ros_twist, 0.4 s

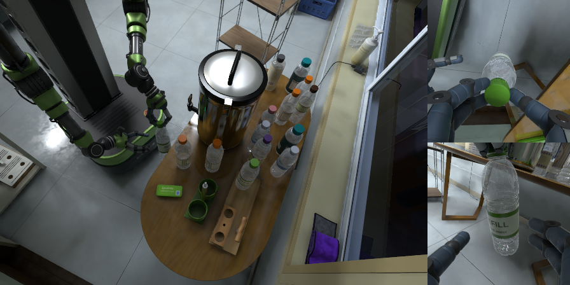R 329 -27 363, 69 70 -20, 71 -60 36, 76, tips 0 -47 146, 12 46 147, -12 46 147. L 358 53 466, 28 -23 -93, 90 41 16, 21, tips 0 19 144, 12 -19 146, -12 -18 146. Base. Camera 867 -315 1435, -24 41 -88, 77 63 9

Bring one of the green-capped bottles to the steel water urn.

right_twist: {linear: {x: 0.000, y: 0.000, z: 0.000}, angular: {x: 0.00, y: 0.00, z: 0.00}}
right_gripper: {position: 0.076}
right_thumb: {thumb_x: 0.000, thumb_y: 0.000, thumb_z: 0.000}
right_index: {index_x: 0.000, index_y: 0.000, index_z: 0.000}
right_middle: {middle_x: 0.000, middle_y: 0.000, middle_z: 0.000}
left_twist: {linear: {x: -0.007, y: -0.011, z: -0.062}, angular: {x: 0.00, y: 0.00, z: 0.00}}
left_gripper: {position: 0.006}
left_thumb: {thumb_x: 0.000, thumb_y: 0.000, thumb_z: 0.000}
left_index: {index_x: 0.000, index_y: 0.000, index_z: 0.000}
left_middle: {middle_x: 0.000, middle_y: 0.000, middle_z: 0.000}
cmd_vel: {linear: {x: 0.000, y: 0.000}, angular: {z: 0.000}}
